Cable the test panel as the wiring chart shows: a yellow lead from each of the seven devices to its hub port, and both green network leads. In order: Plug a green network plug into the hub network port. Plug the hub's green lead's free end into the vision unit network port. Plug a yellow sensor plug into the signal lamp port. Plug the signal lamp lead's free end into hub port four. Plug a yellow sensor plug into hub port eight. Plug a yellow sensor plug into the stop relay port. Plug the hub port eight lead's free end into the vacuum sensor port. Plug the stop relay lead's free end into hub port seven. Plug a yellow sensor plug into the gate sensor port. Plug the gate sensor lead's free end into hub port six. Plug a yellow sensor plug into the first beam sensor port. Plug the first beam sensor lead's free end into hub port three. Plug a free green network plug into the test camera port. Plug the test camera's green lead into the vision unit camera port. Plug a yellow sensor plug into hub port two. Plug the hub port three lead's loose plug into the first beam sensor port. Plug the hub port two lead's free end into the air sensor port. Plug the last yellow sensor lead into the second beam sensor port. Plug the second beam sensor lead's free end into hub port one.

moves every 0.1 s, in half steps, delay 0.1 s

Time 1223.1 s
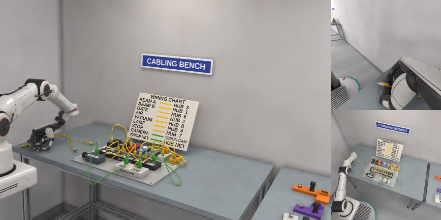C513 R333671681498586449400500504001t525550654i526580656m509563594r486559584l469558576e353573625

R504452499502500502500m500501497r500501497l500501498
R508444497505500507500r500502498
R515438494510502516500t502511495i502489495m500500498l501500499
R521438493515504522500l501500499
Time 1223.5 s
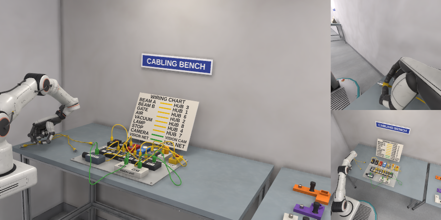C513 R334661681495588452400496504001t524550654i526580656m509564590r486560580l469559573e354567623

R531446494520506529500t502514494i502487493r499501499
R539452494525506534500t502516493i502485492
R544460490531510537500t502518492i503483491
R546462491533512537500t503520490i504481489
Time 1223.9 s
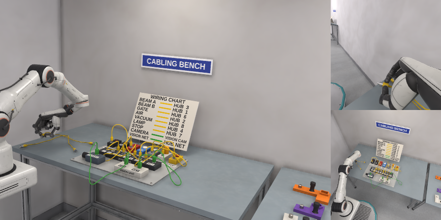C513 R340650681473591469404474505000t525550654i526580656m509564589r485561580l469559572e361556617

R548466491535514536500t503522489i504479488
R548468491537518534500
R548472489538520532500
R548478491538522530500t504522488
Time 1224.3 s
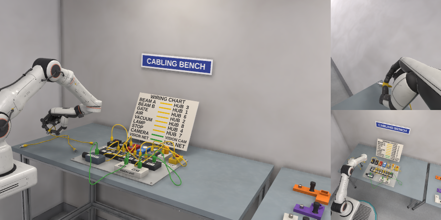C513 R348642681449586499414449505000t525550654i528579656m509564589r485561580l469559572e371547609

R550482491539526526500
R550486489539528522500
R548488489540532520500t503521489i502481488
R548490489538534518500
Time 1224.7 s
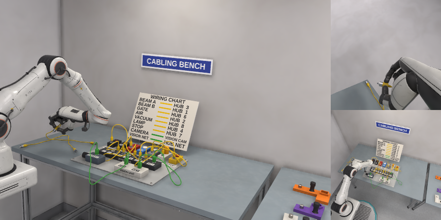C513 R358637681438571535425434503000t525550654i528579656m509564589r485561580l469559572e380543601

R550490489537538511500t504523488i503480487
R550490489537542509500i502480488
R548492489534544505500t504521489i503482489
R548492489530546502500i504481489
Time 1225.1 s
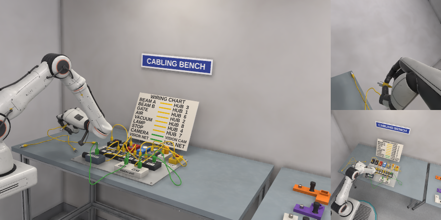C513 R370634681449551569432426504000t525550654i526579656m509564589r485561580l469559572e386541594

R550490489528548500500t504523488i504480488
R550490489525550496500
R548490491519552493500
R546490493515554492500
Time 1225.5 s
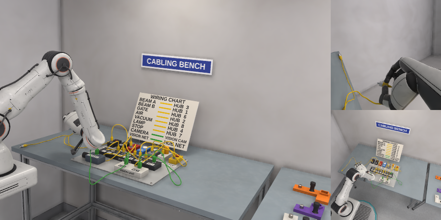C513 R383631680480535592434426514000t525550654i527579656m509564589r485561580l469559572e389538588

R546490493510554489500
R546488493506554487500
R546486493502552486500
R545488495496552487500
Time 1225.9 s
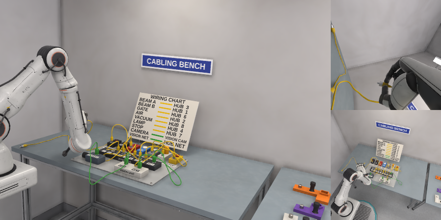C513 R395629679521529593438430536000t525550654i527579656m509564589r485561580l469559572e385532585

R547488495492550487500
R547486495488550486500
R545486495484548486500
R543488496480546487500
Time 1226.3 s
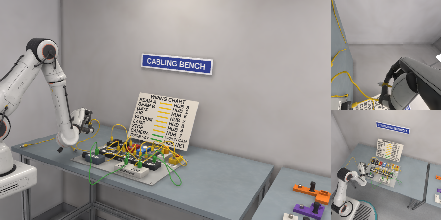C513 R408627677556531577450439561000t525550654i527579656m509564589r485561580l469559572e376525584

R543492496477540491500
R541494498475536492500
R539496498475534494500
R535500499474530496500
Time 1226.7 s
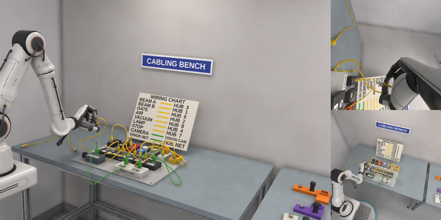C513 R419626675578537551467455583000t525550654i527579656m509564589r485561580l469559572e364518580

R535502499474526498500
R535504499474524498500
R532508501474522500500
R532510503475518502500
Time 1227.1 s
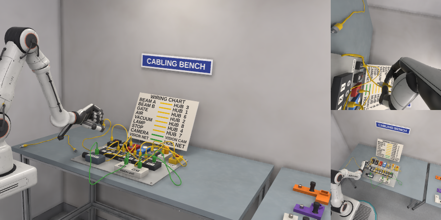C513 R428628673586543526484473595000t525550654i527579656m509564589r485561580l469559572e359515577

R530510502475516502500
R530512500477514505500
R524516502481512505500
R520520503483508504500
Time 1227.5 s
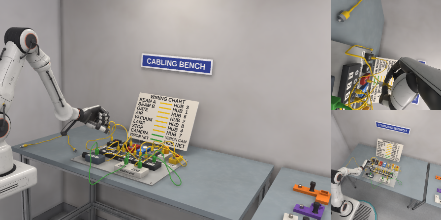C513 R435632672587548508496491600000t525550654i527579656m509564589r485561580l469559572e358516578

R514528502488506502500
R510534499492504503500t505523488
R504544499
R502544500500500500500
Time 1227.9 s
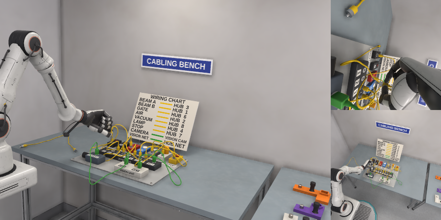C513 R438639672587550499501500600000t525550654i527579656m509564589r485561580l469559572e360519583

R500540498t504521489i502482490
R500532498t504517492i502486493m500501499r500501499l500500499
R500522498t503513494i499490495m500501498r500501498l500501498
R500514498t502511495i497491495m500501499l500501499
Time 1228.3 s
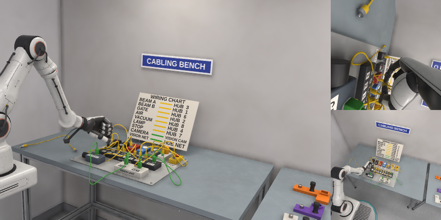C513 R438648672587550499501500600000t526550655i530579657m509564588r485562579l468560572e362523589

Rt503512494l501500500
Rt502511495i501492496m500500501r500500501
Rl501499501
hold
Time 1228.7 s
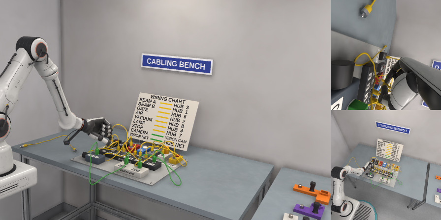C513 R438649672587550499501500600001t528550654i526580657m509565588r486562579l469560571e363524590

R500500498
R500504498498500500500
R500508500
R502514500496500497500
R508516501496500497500
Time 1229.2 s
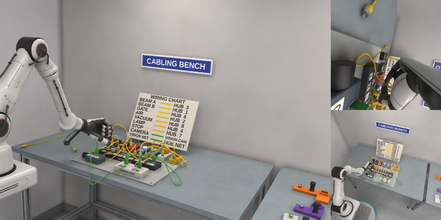C513 R439651672587550499501501600001t528550654i526580657m509565588r486562579l468559572e363525591

R518512501
R524504502
R518500499500500500500
R508498497
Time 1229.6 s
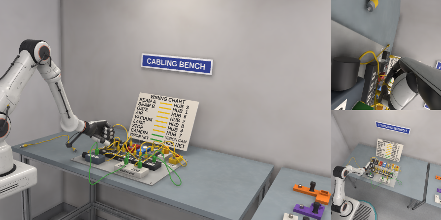C513 R442653673587549498501503600001t528550654i526580657m509565588r486562579l468559572e365528593

R494498497
R486498496
R486500498
R492504499
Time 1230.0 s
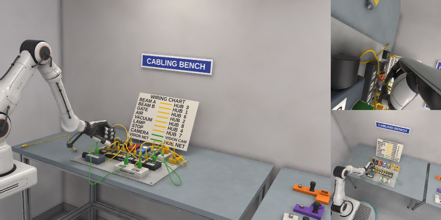C513 R442653673587549498501503600001t528550654i526580657m509565588r486562579l468559572e365528593

R498506498
R501506496
R500506498t500510495m500499501
R500508498
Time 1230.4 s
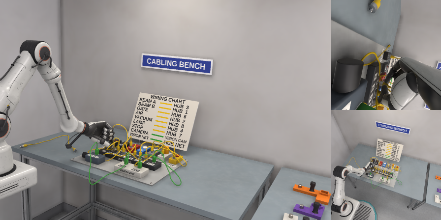C513 R441655673587549498501503600001t528550654i526580657m509565588r486562579l468559572e365528594

R500508498t501512494i502489494
R500510498t502515493i503487493
R501512496t502517492i503485492
R501514496t503519490i504483490
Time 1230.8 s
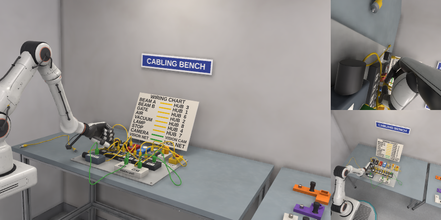C513 R441656673587549498501503600000t526550654i526580656m509564589r486562579l468559572e366529595

R501516496t503521489i503481489
R501518496t504522488i503479488
R499518494
R501518494t507522488i502479487
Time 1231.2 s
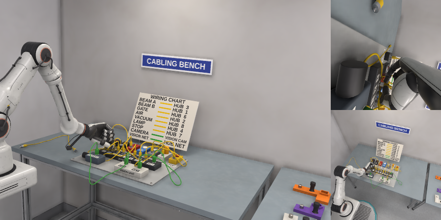C513 R441657673587549498501503600000t523551654i529580657m509564589r486562579l468559572e366530596

hold
Rt506521489i504479486
hold
hold
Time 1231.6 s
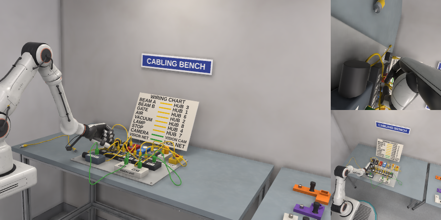C513 R441657673587549498501503600000t522551654i526580656m509564589r486562579l468559572e366530596

hold
hold
R499514496
hold
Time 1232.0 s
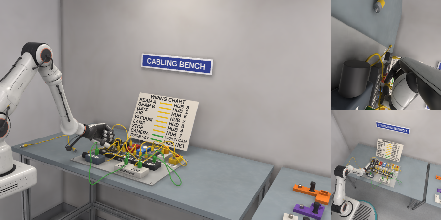C513 R441657673587549498501503600000t522551654i526580656m509564589r486562579l468559572e366530596

R499516494
R497516493
hold
R497518492
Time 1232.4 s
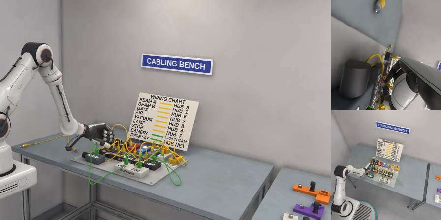C513 R441658673587549498501502600000t522551654i526580656m509564589r486562579l468559572e366530596

R495516491
hold
R497516492t506522489i505478487
hold
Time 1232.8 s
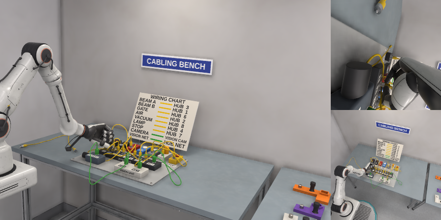C513 R440658673587548498501502600000t522551654i526580656m509564589r486562579l468559572e366530596

hold
hold
Rt506523489i505477486
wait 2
R497512492
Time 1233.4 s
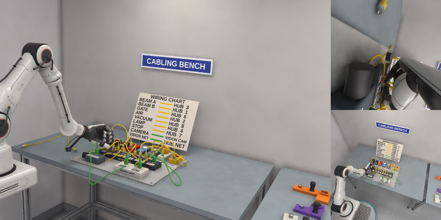C513 R440659673587548498501502600000t522552654i526580657m509564589r486562579l468559572e366531597

hold
R496514489
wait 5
Rt506523488i505476485
Rt505516491i504482489m500499503r500499502l501499502
Rt503502498i501497496m500498509r500498504l501497507
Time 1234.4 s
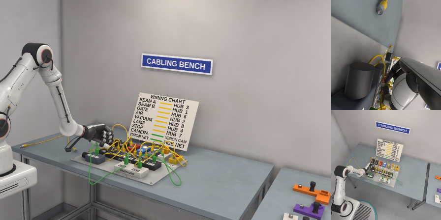C513 R440659673588548498501502600000t522552654i526580657m509564589r486562579l469559572e366531597

Rt503491502i499509499m500500511r500496512l501498508
Rt503489502i499511499m500499508r500498507l501498510
Rt501489501i498511500m500500503l501499506
Rt501492500i499510502m499500503r500500503
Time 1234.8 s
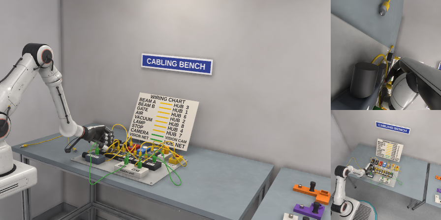C513 R440660672587549498501503600010t525544655i525588655m509562600r486558589l469556582e366531597

Rt500495499m499500503r500498504l501500502
Rm500500503r500499504
R500500498t500499499m500500503
R500498498t500501500i499502501
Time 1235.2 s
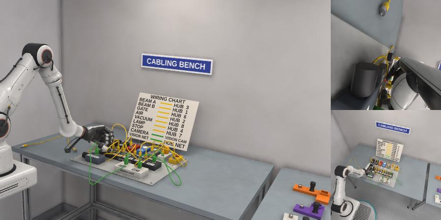C513 R440660672587549498501503600019t524538654i524594656m509562604r486557593l470556585e366531597

R500496498t500502500i499501501
R498494498t500503501i500500501
R496494497i500498501
R492492497t500502500
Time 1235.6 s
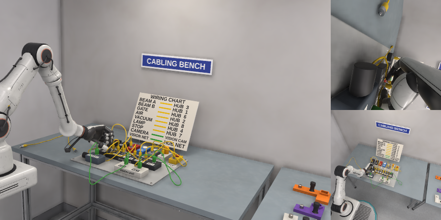C513 R439659672587549498501503600017t524540655i524595657m509562605r486557593l470556585e366531596

R484486498i500497499
R476478498t500501500
R472462500
R474448498
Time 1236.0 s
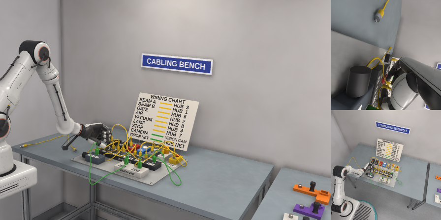C513 R436656672587549498501503600014t525542655i524593657m509562605r486557593l470556585e364528595

R480430499
R486422498
R490434499
R494456497
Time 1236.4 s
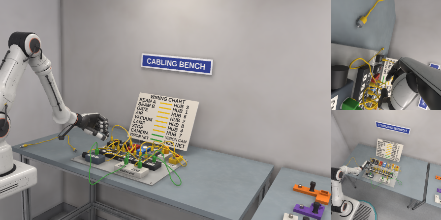C513 R431641672587549498501503600014t525542655i524593657m509562605r486557593l470556585e358520586

R498478498
R500490500
hold
hold
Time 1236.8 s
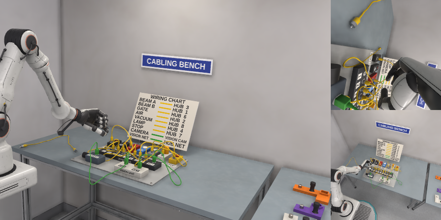C513 R431637672587549498501503600014t525542655i524593657m509562605r486557593l470556585e356517582

Rt500497500i500502500
Rt499491500i499508500
Rt495487508i497513508
Rt495486515i497516518
Rt499488518i499507515
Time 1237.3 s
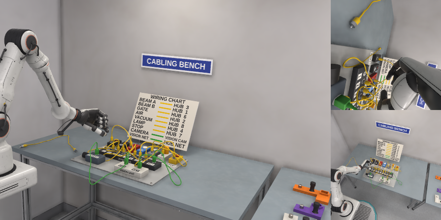C513 R431637672587549498501503600026t523534657i523601659m509562605r486557593l470556585e356517582

hold
Rt501495506i500501503
Rt500499501
hold
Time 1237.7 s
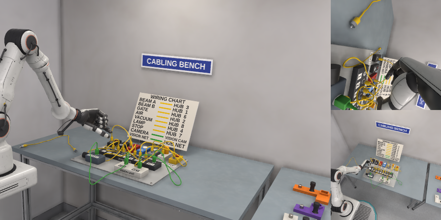C513 R431637672587549498501503600043t522521675i522609675m509562605r486557593l470556585e356517582

Rt500502499
Rt500499500
Rt500499501
hold
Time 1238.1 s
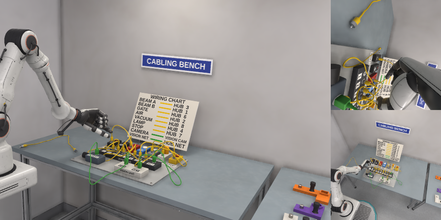C513 R431637672587549498501503600044t521521675i521612676m509562605r486557593l470556585e356517582

hold
B503500500
B513500500
B528500500
B542500500
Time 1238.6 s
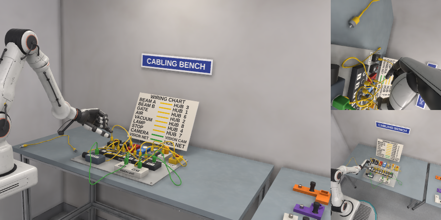C513 R432637673587549498501503600045t521520676i521612676m509562605r486557593l470556585e357517584

B552500500
B557500500
B558500500
B552499500
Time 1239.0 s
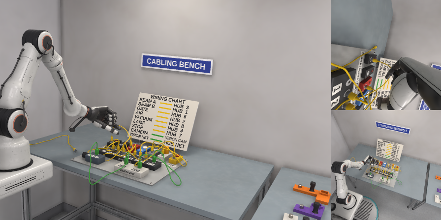C513 R443637692587549498501503600045t521520676i521612676m509562605r486557593l470556585e367517602

B542499500
Ri500501500 B530500500
B516500500
hold
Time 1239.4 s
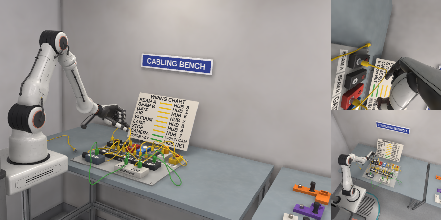C513 R452637708587549498501503600045t521520676i521611676m509562605r486557593l470556585e377517618

hold
hold
hold
hold
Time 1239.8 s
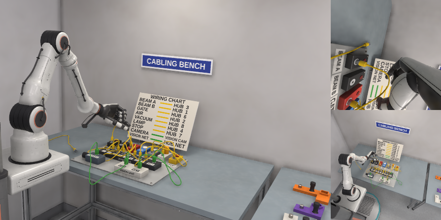C513 R453637709587549498501503600045t521520676i521612676m509562605r486557593l470556585e378517619

hold
hold
R497498504503502507500
R494498511508506513500
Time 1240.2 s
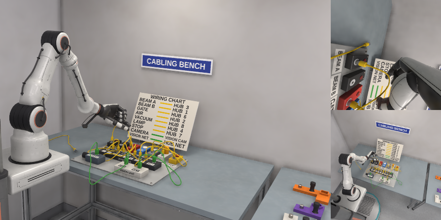C513 R453637709587549498501503600045t521520676i521612676m509562605r486557593l470556585e378517619

R491498523515512522500
R487498534521518533500
R486500540526520540500
R483500544528522545500
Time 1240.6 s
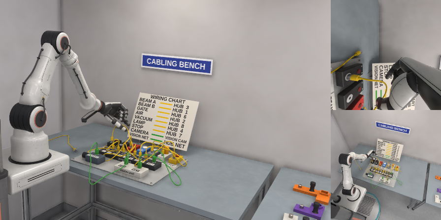C513 R450638715575566496512492599045t521520676i521612676m509562605r486557593l470556585e378517619

R483500544530522545500
R483498546530522545500
R481500544530522545500
R481500544530522545500
